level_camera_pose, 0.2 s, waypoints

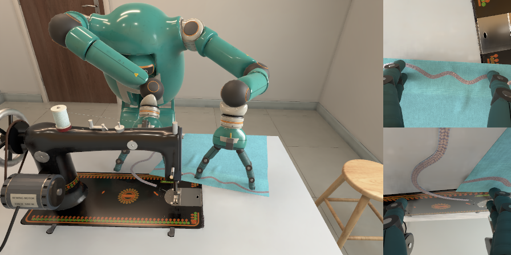R -124 463 537, -6 76 -64, 100 0 -8, 126, tips 0 -75 146, 12 74 146, -12 74 147. L 106 467 509, -6 94 -34, -98 2 22, 126, tips 0 75 145, 12 -74 147, -12 -74 146. Camera 1245, 1 51 86, 100 -3 0
R469616384494576436600500492126t500500500i500500500m500500500 L526617377494594466402502522126t500500500i500500500m500500500

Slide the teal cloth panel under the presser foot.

R469617384495576436600500492126i500499500 L526618377494594466403502522126
